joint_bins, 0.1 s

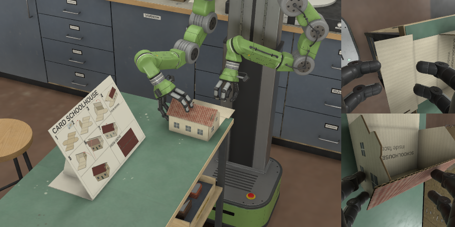R joints 11 -3 46 69 161 146 39, 507 -129 930, 3 60 -80, 5 79 61, 96, tips 18 -55 146, 18 57 146, -18 56 146, -18 -56 147. L joints -66 -42 41 113 114 121 6, 283 -5 883, 45 -2 -89, 87 -20 45, 46, tips 18 31 131, 18 -31 130, -18 -31 131, -18 30 130. Torso joints 734. Base. Camera 2222 607 2148, -76 -34 -55, -41 91 0

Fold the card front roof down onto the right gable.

128 128 128 128 128 128 128 163 128 128 128 128 128 128 128 128 128 128 128 128 129 132 122 127 133 123 143 92 128 128 128 128 128 128 128 128 128 128 128 128 128 128 128 128
